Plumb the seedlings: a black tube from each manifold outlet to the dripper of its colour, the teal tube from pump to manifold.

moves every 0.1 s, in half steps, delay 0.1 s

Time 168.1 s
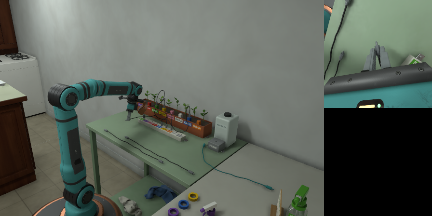C522 R447688656481598500499499600012

R637466457505468450500
R635468457507468448500
R634470458512468451500
R633470458514470450500
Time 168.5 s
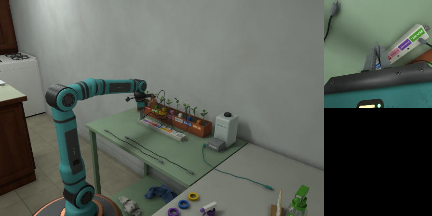C522 R471682648510599502480500598012

R635468458517468451500
R636470461517470451500
R636472460519468454500
R636472460521470455500
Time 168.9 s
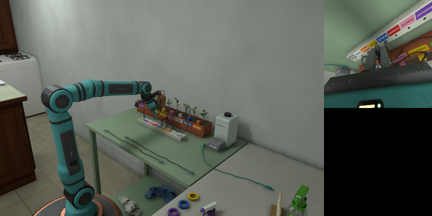C522 R496676641537592516461499592012

R636472462523470458500
R634474464524474461500
R630476467524474465500
R627478470524478468500
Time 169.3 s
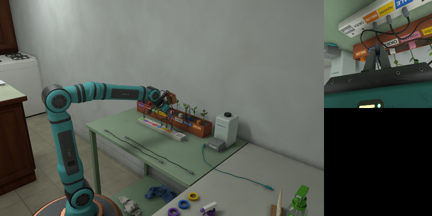C522 R520672634553576536444500583012

R626480471521480471500
R622484475521482473500
R618488482519484477500
R604494492516486482500
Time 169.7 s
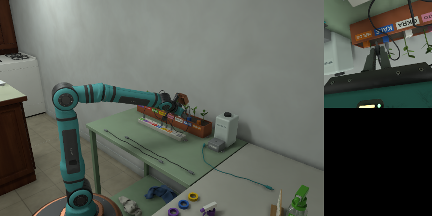C522 R543669629559560554433500574012

R578500502511490488500
R548504508
R521502507
R504498504500500497500
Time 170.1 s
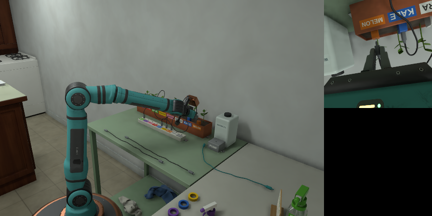C522 R559669629560551562428499570012

hold
hold
hold
hold
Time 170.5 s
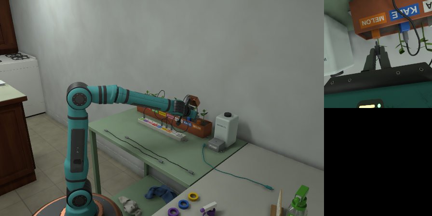C522 R560669629560550562428500569012

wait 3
R506504509501500499500
R515512519
R522514526
R521510524
